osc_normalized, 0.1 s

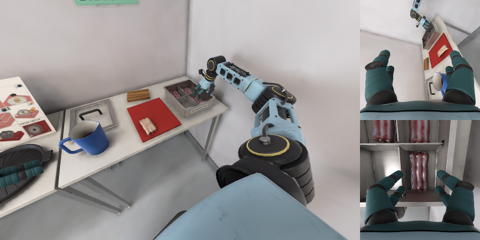R 516 -586 96, 31 -6 -95, -17 -98 0, 65, tips 19 -40 131, 19 40 131, -19 41 131, -19 -41 131. L 417 106 341, 23 -95 -22, -34 13 -93, 112, tips 19 66 131, 19 -66 131, -19 -66 131, -19 66 131. Base. Camera 114 -54 534, 52 -45 -72, -65 -76 0

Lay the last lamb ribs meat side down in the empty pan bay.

[0.012, 0.065, 0.101, -0.003, -0.026, 0.000, -0.17, 0.000, 0.000, 0.000, 0.000, 0.000, 0.000, 0.000, 0.000, 0.000, 0.000, 0.000, 0.000, 0.000, 0.000, 0.000, 0.000, 0.000, 0.000, -1.00, 0.000, 0.000, 0.000, 0.000, 0.000, 0.000, 0.000, 0.000, 0.000, 0.000, 0.000, 0.000, 0.000, 0.000, 0.000]
